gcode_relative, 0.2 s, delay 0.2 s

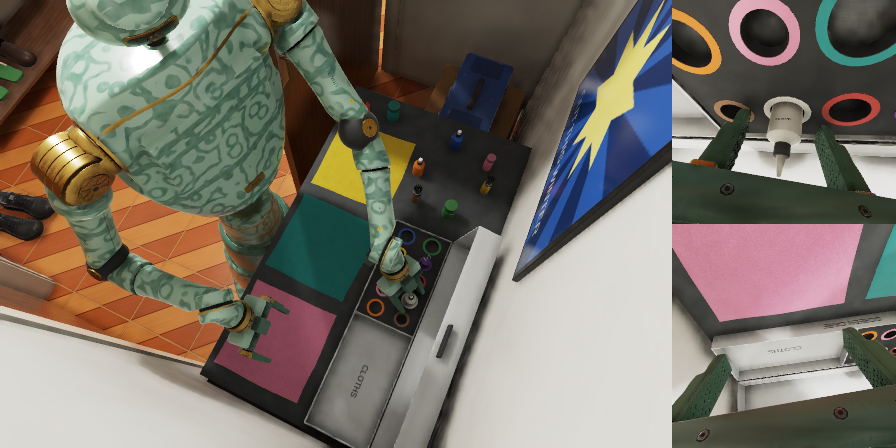R 379 -218 162, 44 18 -88, -38 92 0, 110. L 563 88 53, 52 -6 -85, 10 99 0, 64. Base. Camera 635 -207 1299, -27 24 -93, 75 66 -5

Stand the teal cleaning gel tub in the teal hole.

T2 G91 G1 X-4.3 Y4.0 Z26.3
